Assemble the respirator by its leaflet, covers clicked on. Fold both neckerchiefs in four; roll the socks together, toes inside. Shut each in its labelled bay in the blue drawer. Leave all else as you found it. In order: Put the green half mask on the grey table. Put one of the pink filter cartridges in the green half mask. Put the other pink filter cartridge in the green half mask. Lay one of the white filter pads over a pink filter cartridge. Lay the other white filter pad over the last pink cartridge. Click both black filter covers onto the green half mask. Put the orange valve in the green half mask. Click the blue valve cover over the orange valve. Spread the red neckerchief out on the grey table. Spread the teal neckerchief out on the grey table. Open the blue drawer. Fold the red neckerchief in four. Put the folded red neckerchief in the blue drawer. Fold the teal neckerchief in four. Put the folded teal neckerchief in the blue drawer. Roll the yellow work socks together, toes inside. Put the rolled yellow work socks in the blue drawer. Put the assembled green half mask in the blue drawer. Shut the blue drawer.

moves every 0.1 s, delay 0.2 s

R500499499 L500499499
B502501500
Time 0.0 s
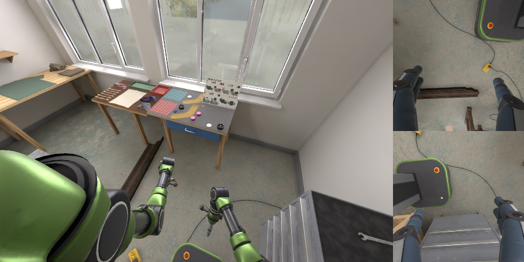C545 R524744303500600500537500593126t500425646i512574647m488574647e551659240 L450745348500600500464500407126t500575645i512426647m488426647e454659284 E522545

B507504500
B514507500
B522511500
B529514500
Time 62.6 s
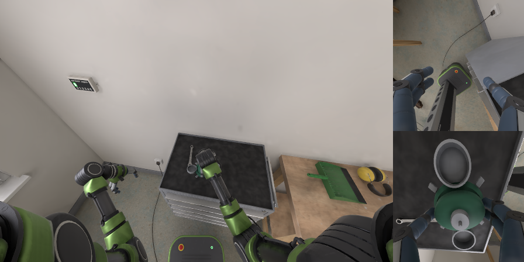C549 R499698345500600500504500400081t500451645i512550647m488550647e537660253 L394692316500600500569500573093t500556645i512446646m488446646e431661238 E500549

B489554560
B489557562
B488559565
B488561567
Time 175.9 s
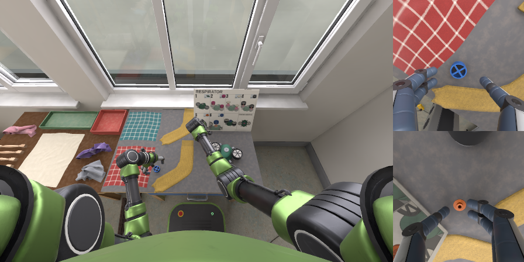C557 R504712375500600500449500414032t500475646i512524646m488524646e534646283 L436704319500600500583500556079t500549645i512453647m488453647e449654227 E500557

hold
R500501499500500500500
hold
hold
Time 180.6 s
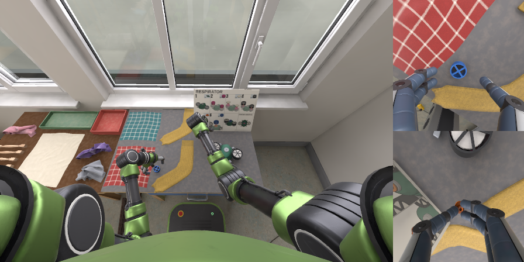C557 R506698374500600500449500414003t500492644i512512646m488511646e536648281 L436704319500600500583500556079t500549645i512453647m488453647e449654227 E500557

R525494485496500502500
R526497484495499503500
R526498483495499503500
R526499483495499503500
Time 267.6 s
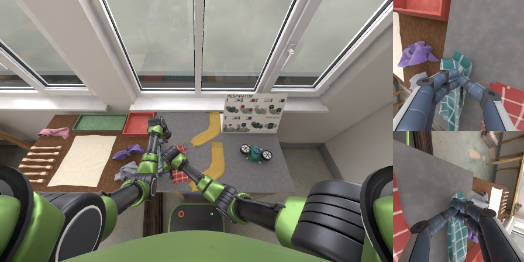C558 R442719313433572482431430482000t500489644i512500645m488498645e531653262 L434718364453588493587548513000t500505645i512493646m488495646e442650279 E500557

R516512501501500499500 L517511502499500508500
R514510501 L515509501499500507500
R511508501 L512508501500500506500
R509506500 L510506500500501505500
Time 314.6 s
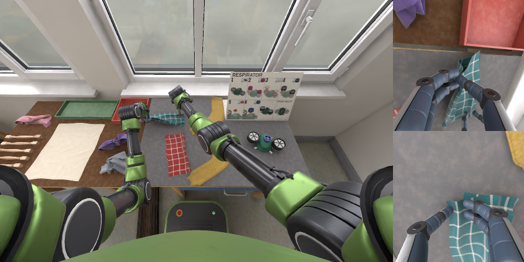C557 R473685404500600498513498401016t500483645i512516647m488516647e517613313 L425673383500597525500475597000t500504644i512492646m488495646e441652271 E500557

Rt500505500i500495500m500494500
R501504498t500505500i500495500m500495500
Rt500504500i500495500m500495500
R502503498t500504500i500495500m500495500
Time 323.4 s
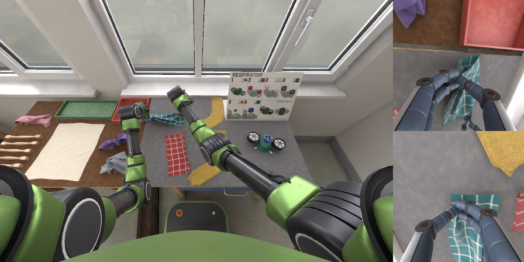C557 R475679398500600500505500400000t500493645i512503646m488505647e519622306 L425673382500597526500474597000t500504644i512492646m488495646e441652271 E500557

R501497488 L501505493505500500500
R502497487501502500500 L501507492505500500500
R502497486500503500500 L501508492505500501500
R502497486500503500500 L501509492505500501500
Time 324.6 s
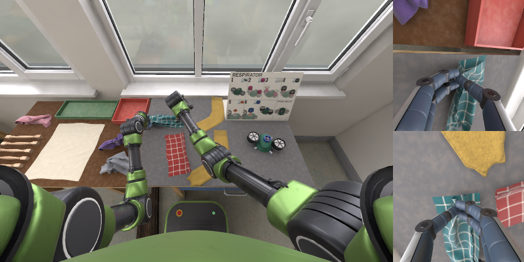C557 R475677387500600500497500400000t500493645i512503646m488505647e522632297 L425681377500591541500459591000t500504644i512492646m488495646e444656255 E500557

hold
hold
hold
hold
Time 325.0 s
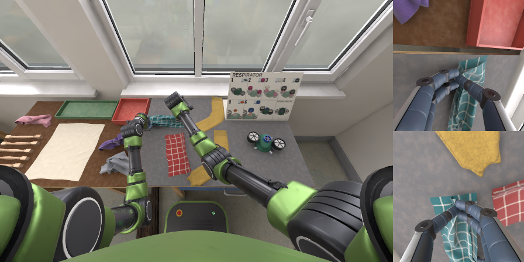C557 R475677386500600500497500400000t500493645i512503646m488505647e522632297 L425681376500591542500458591000t500504644i512492646m488495646e444656254 E500557

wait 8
R499496497500501501500
R498492494
R497487492
R496484490500501500500
R495482489500502500500
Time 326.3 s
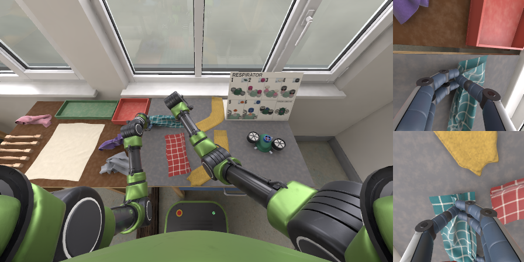C557 R474675385500600500496500400000t500493645i512503646m488505647e522633296 L425681376500591542500458591000t500504644i512492646m488495646e444656254 E500557

R494481487
R495481486500502500500
R495482485500502500500
R495484483500503500500
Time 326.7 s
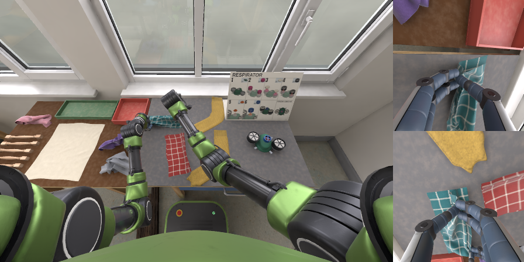C557 R472669381500600500494500400000t500493645i512503646m488505647e520633294 L425681376500591542500458591000t500504644i512492646m488495646e444656254 E500557

R495486481
R496489481500502500500
R497491483500502500500
R498493485
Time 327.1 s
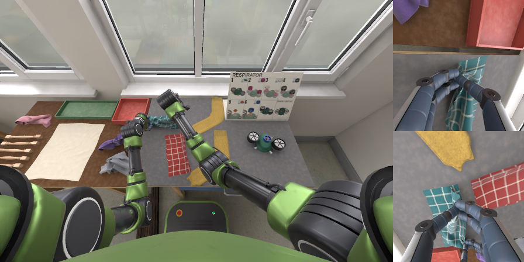C557 R470664374500600501491500400000t500493645i512503646m488505647e520635292 L425681376500591542500458591000t500504644i512492646m488495646e444656254 E500557

R499495488
R499496493499501500500
hold
hold
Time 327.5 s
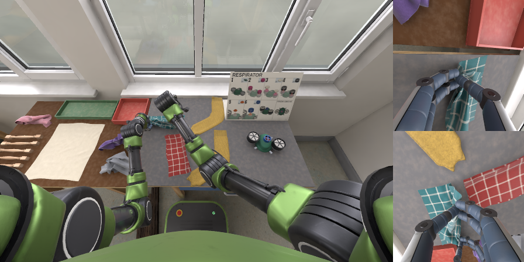C557 R470663371500600500490500401000t500493645i512503646m488505647e519636290 L425681376500591542500458591000t500504644i512492646m488495646e444656254 E500557

R501499499
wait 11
R501499498501500500500
R502500496502500500500
R502501493503499500500
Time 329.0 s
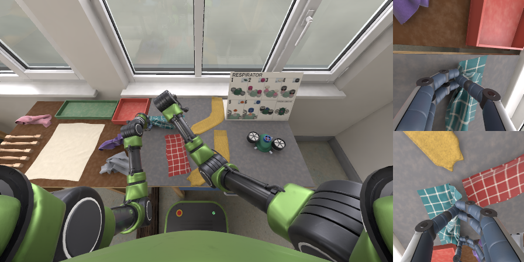C557 R470663371500600500489500401000t500493645i512503646m488505647e519636290 L425681376500591542500458591000t500504644i512492646m488495646e444656254 E500557

R503502490505499500500
R503504488506498499500
R503504486507498499500
R503505485507498499500
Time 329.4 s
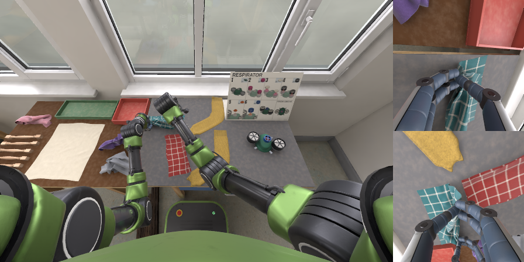C557 R470664368500600505490505401000t500493645i512503646m488505647e521639286 L425681376500591542500458591000t500504644i512492646m488495646e444656254 E500557

R504505485507498499500
R503506485507498499500
R503508486508498500500
R503509487508499500500
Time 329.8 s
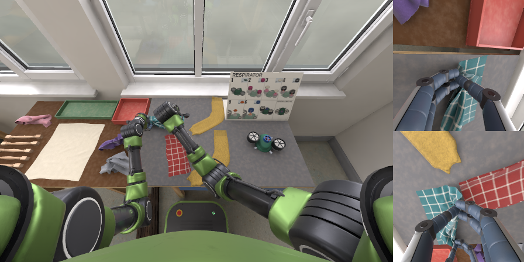C557 R471665365501599512493512401000t500493645i512503646m488505647e524643280 L425681376500591542500458591000t500504644i512492646m488495646e444656254 E500557

R502510487508499500500
R502511488508499499500
R502511488508498499500
R502511488508498499500
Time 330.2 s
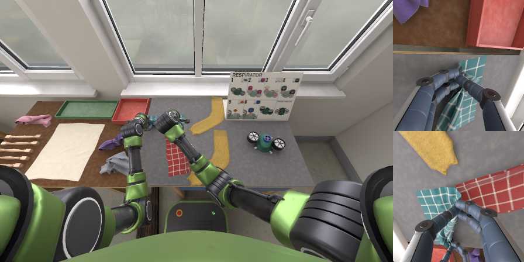C557 R471668361501598521494521402000t500493645i512503646m488505647e528647273 L425681376500591542500458591000t500504644i512492646m488495646e444656254 E500557

R503512488508499500500
R502512488508499500500
R502513489508499500500
R502513490508499500500
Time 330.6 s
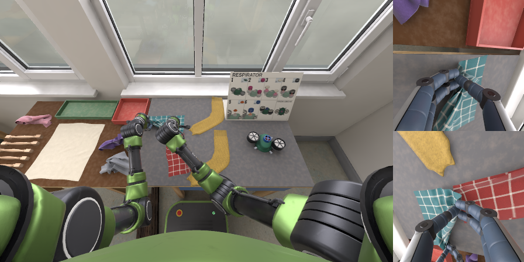C557 R472672357501595530496530405000t500493645i512503646m488505647e532651267 L425681376500591542500458591000t500504644i512492646m488495646e444656254 E500557

R502512491507500500500
R501510492506500500500
R501509493505500500500
R500507495504500500500
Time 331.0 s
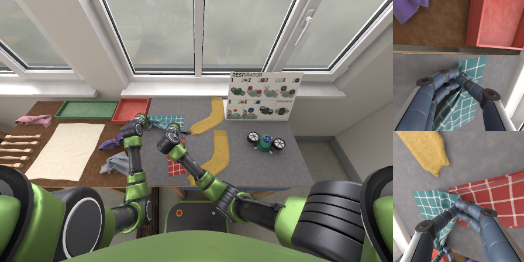C557 R472677354501592538497538408000t500493645i512503646m488505647e536653262 L425681376500591542500458591000t500504644i512492646m488495646e444656254 E500557

R501505496
hold
R501500499
hold
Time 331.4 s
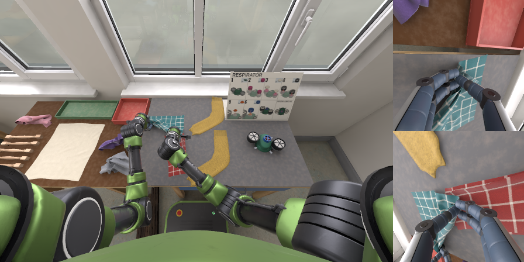C557 R472679353501591542497542409000t500493645i512503646m488505647e537653260 L425681377500591542500458591000t500504644i512492646m488495646e444656254 E500557

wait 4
R501499498
R501499497t500516491i500489494m500487493
R501500495t500502497i500502498m500500498
R501500494t500488500i500514500m500513500
R502500493t500485501i500517501m500516501
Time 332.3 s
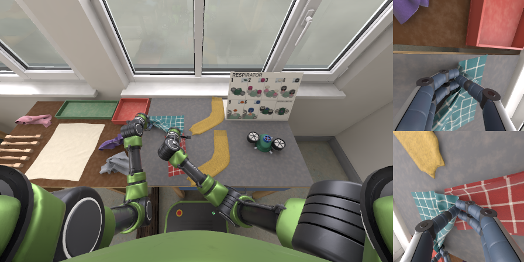C557 R472679352501591542497542409000t500493645i512503646m488505647e537653260 L425681377500591542500458591000t500504644i512492646m488495646e444656254 E500557

R502499491t500484502i500516501m500515501
R502496490t500493500i500508500m500507500
R502493489t500498500
R502488490
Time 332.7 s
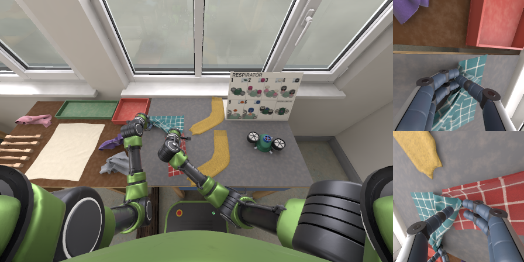C557 R473679350501591542497542409024t500479646i512520647m488520647e538654258 L425681377500591542500458591000t500504644i512492646m488495646e444656254 E500557

R501484491
R501486494
hold
hold
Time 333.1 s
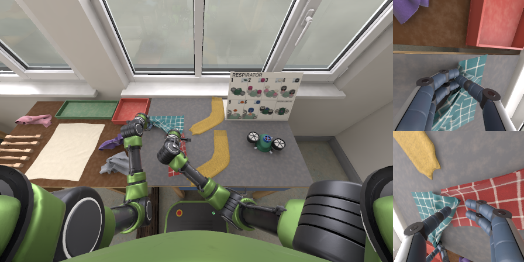C557 R473675347501591542497542409026t500478645i512521646m488520646e539654257 L425681377500591542500458591000t500504644i512492646m488495646e444656254 E500557

hold
hold
R501498504498500500500
R501496508495500500500
R501494514492499500500
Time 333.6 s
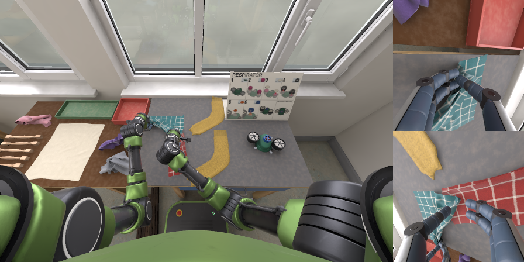C557 R473674347501591542497542409026t500478645i512521646m488520646e539654258 L425681377500591542500458591000t500504644i512492646m488495646e444656254 E500557

R500493517489499500500
R500492520488499500500
R501492521487499500500
R501494523486499501500
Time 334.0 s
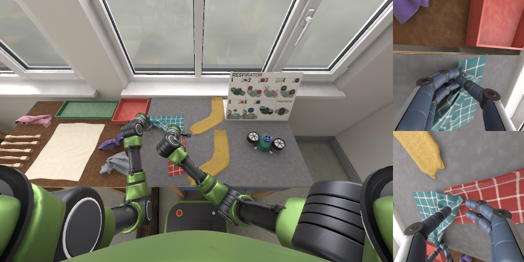C557 R473673352501594533498533406026t500478645i512521646m488520646e534652264 L425681377500591542500458591000t500504644i512492646m488495646e444656254 E500557

R501497524486499501500
R500502527486499501500
R500507529487499500500
R500509529488499500500
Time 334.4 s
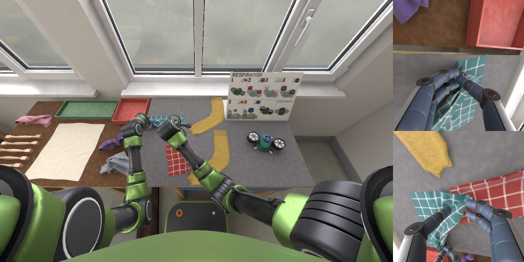C557 R473672359501599517498517401026t500478645i512521646m488520646e528647275 L425681376500591542500458591000t500504644i512492646m488495646e444656254 E500557

R501509526489499500500
R501507521491499501500
R501505516493500501500
R501503509496500501500
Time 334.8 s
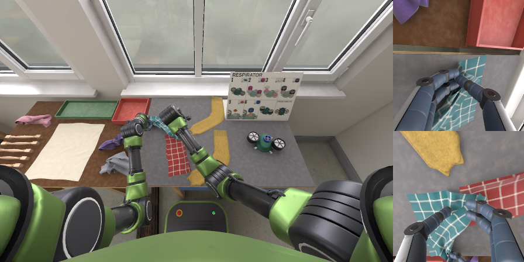C557 R473675368501600503500503400026t500478645i512521646m488520646e524641285 L425681376500591542500458591000t500504644i512492646m488495646e444656254 E500557

hold
hold
hold
Lt500482490m500515492
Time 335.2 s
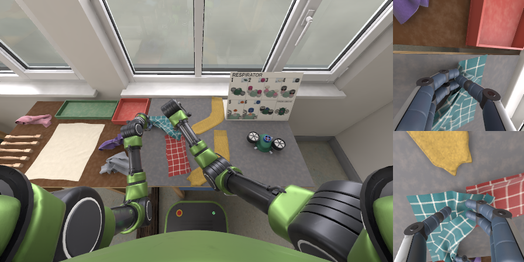C557 R472676372500600497500497400026t500478645i512521646m488520646e523639288 L425681376500591542500458591000t500504644i512492646m488495646e444656254 E500557

Lt500490494i500510495m500508495
Lt500506500i500497499m500494499
Lt500517501i500488500m500485500
Lt500519502i500486501m500484501
Li500488501
Lt500506500i500495500
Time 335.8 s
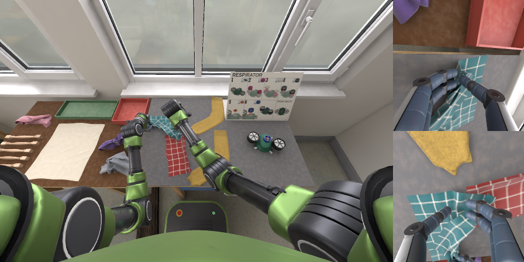C557 R473676372500600498500498400026t500478645i512521646m488520646e523639288 L425681376500591542500458591016t500517645i512484646m488484646e444656254 E500557

Lt500501500m500498500
hold
L501499498
L501499496
L501499494
L500498492
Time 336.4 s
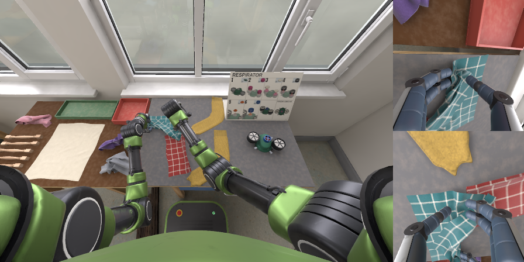C557 R473676372500600498500498400026t500478645i512521646m488520646e523639288 L425681376500591542500458591027t500522645i512479646m488478647e444656254 E500557

L500495491
L500491491
L501485493
L501481496
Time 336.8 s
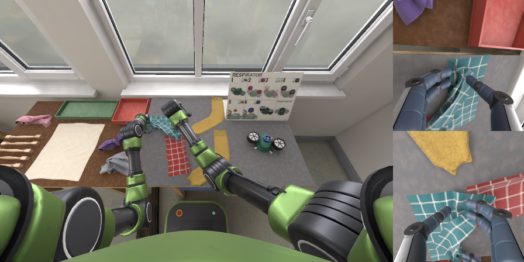C557 R473676372500600498500498400026t500478645i512521646m488520646e523639288 L425680374500590543500457590027t500522645i512479646m488478647e444656252 E500557

L501484498
L501490499
hold
hold
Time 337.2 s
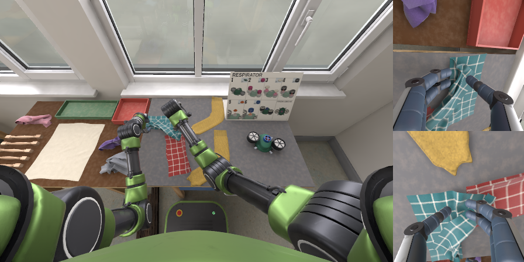C557 R473676372500600498500498400026t500478645i512521646m488520646e523639288 L425675373500590543500457590027t500522645i512479646m488478647e444656252 E500557

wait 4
L502499499
hold
hold
hold
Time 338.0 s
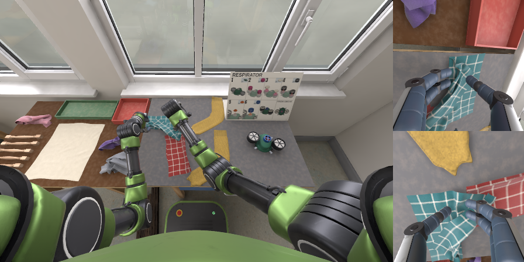C557 R472676372500600498500498400026t500478645i512521646m488520646e523639288 L425675373500591542500458591027t500522645i512479646m488478647e444656252 E500557

R501498504 L500497501498500500500
R502498508 L499496504496500500500
R502497513 L498494507493500500500
R503498516 L498493509491500501500
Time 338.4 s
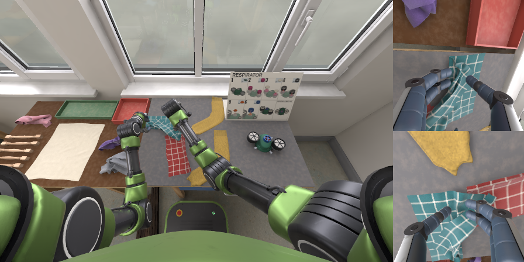C557 R473676373500600498500498400026t500478645i512521646m488520646e523638289 L425674373500591541500459591027t500522645i512479646m488478647e444656254 E500557

R502497518 L498490510489500501500
R503497520 L497490510488500500500
R503498520 L497492512488500500500
R503499521500500500500 L496495515488500500500
